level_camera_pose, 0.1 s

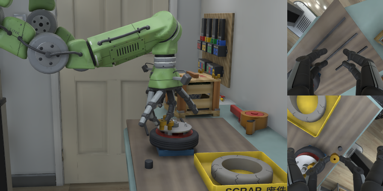R 65 285 948, 4 100 -6, -75 -1 -66, 126, tips 19 -102 129, 18 103 128, -18 16 147, -18 -20 148. L 69 324 1331, 0 100 0, 64 0 77, 40, tips 18 28 147, 18 -28 146, -18 -28 146, -18 28 146. Base. Camera 442, 0 22 98, 100 -1 0
R516571487504600494425499434126t500500500i500500500m500500500r500500500 L517581583500600500564500577040t500500500i500500500m500500500r500500500 B500500500

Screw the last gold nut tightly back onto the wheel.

R523571498506600498462500407126m500489496r500509497 L517581583500600500564500577039
